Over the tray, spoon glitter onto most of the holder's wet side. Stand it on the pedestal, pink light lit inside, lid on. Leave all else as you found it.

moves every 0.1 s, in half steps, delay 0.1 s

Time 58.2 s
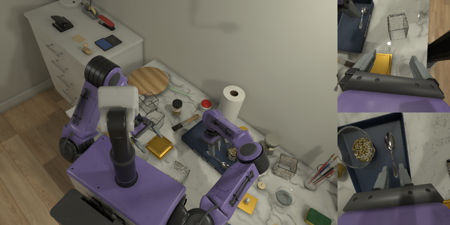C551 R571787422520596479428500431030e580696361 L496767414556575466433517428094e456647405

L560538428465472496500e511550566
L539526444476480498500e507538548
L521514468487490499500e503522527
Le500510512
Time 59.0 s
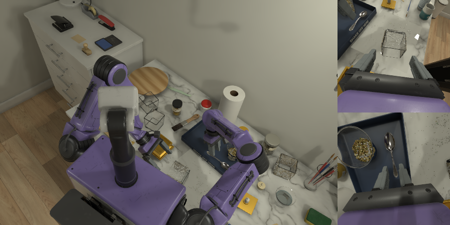C551 R571787422520596479428499431030e580696361 L508775399566564461449500414094e458657418

R501516498500498500500 L513518494
R502532497 L524534486500498500500
R505544496500496500500 L532544481
R505548496 L537546480e543546513
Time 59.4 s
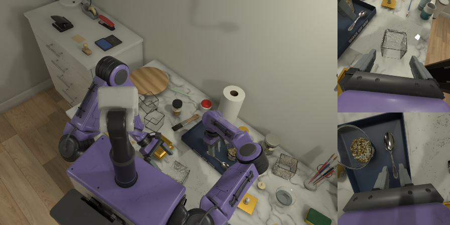C551 R571789421520596479428499430030e580697361 L510777398566564461449500414094e460659420

R504544498 L537540480500498500500e543542506
R501530498 L531532483
R499520497 L522522485
L514514492
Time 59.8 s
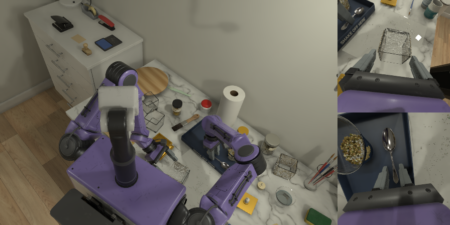C551 R572797421520596479429499429030e579702362 L517785395566564462450500413094e467666422

R500504500
hold
hold
R499502502500500500470 L500500500500500500460
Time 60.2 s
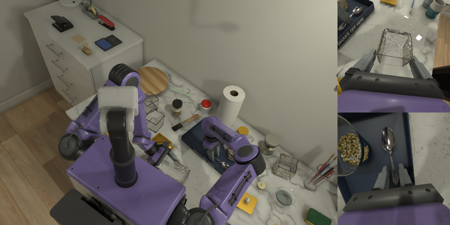C551 R572798421520596479429500429030e579702362 L518786394567564462451500413094e469668422

L500500500500500500460
L500500500500500500460
L500500500500500500490
L500500500500500500490
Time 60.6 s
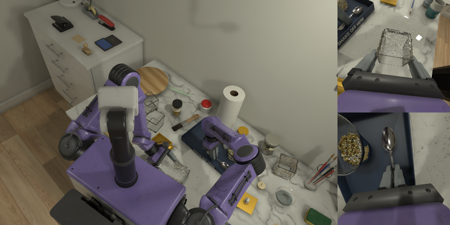C551 R572798421520596480429500429010e579702363 L518786394567564462451500413088e469668422

L500500500500500500490
hold
hold
hold
